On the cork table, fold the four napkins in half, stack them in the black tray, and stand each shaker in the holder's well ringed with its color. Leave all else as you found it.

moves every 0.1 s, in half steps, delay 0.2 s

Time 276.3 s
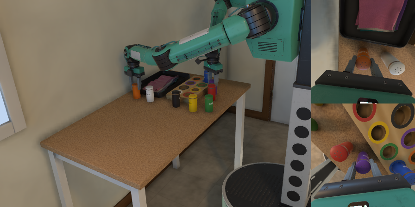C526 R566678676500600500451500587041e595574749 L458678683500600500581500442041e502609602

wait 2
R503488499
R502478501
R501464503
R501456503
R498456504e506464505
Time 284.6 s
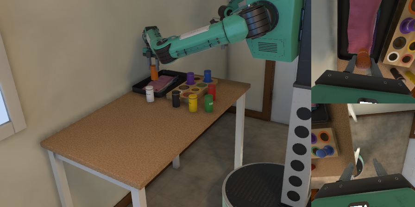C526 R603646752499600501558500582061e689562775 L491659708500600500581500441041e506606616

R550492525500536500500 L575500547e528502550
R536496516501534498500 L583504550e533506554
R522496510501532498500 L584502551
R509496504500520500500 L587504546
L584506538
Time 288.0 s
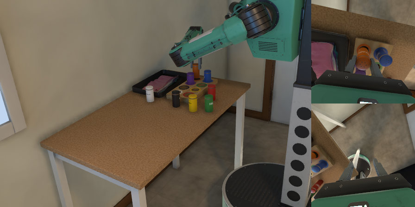C526 R615645759500600500582500557061e704566770 L549668722500600500581500441041e522617632

L501510498
L499510497
L499510497
L501512498
L501514498
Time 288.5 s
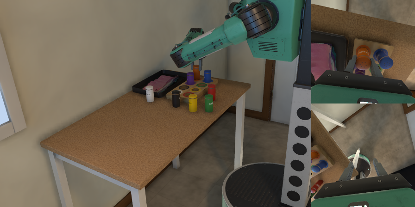C526 R615645759500600500582500557061e704566770 L549672722500600500581500441041e523619632

L502514496
L500514496
L499512497
L501508498
hold
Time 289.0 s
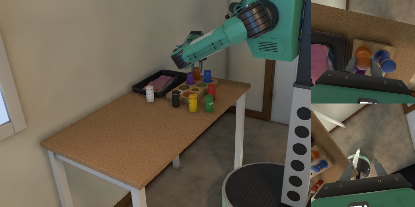C526 R615645759500600500582500557061e704566770 L549676722500600500581500441041e524620632

hold
L502502496502500501511
hold
hold
L501498498501500498500
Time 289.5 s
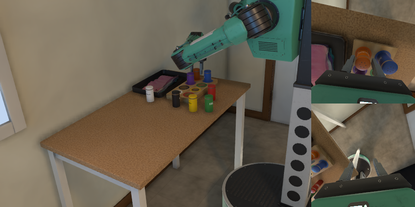C526 R615645759500600500582500557061e704566770 L549677722499600500581501441052e524621631

L501494498
L499486497
L499474497
L502462496
L502450496
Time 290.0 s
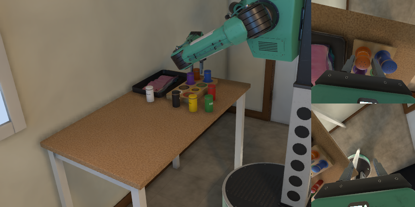C526 R615645759500600500582500557061e704566770 L549674722500600500581500441052e523620631

L501444498
L499456497
L502478496
hold
hold
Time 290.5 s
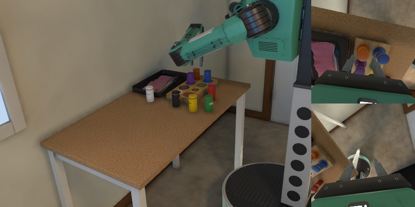C526 R615645759500600500582500557061e704566770 L549664722500600500581500441052e521616632

hold
L495496487500500500503
L488494473500500500504
L478492455
L472490439e464498449
L465488423
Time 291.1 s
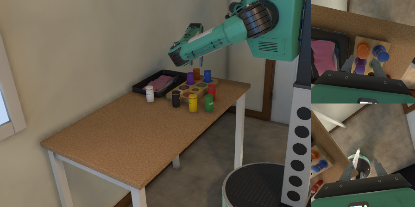C526 R615645759500600500582500557061e704566770 L548663718500600500581500441056e518616628

L458488413500500500503
L458488409
L457490406
L458492409
L459494411500500500503
